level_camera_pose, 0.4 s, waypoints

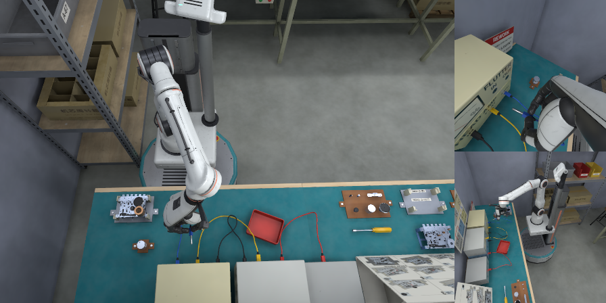R -116 1033 196, 27 94 -21, -96 25 -11, 0, tips 25 51 155, 26 77 157, 10 64 90, -15 60 80, -31 59 73. Base. Camera 1164, 1 90 44, 100 -1 0
R471758299527594479404525489000t500500500i500500500m500500500r500500500l500500500 B500500500

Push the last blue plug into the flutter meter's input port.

R468758296525594477403524495000t501514493i503486491m500500498r500501498l500501499
